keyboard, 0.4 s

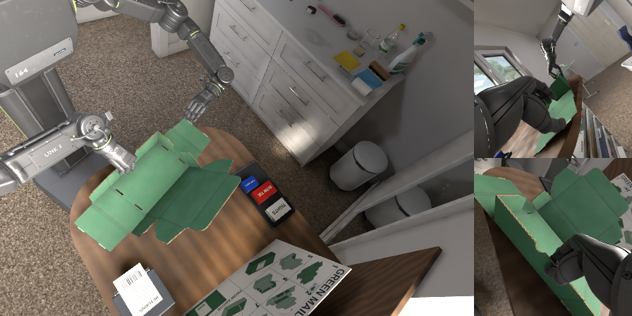R -181 817 394, -10 99 7, 93 12 -34, 0, tips 14 31 103, 17 42 105, 3 40 104, -11 38 102, -23 40 92. L 3 833 631, -34 79 -51, 44 62 65, 39, tips 12 -14 104, 17 -66 105, 3 -66 105, -10 -67 102, -23 -69 92. Base. Camera 888, 19 86 48, 98 -22 0

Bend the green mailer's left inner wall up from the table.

R> d3 r6 s2 i1 j2 L> a6 f20 s9 z3
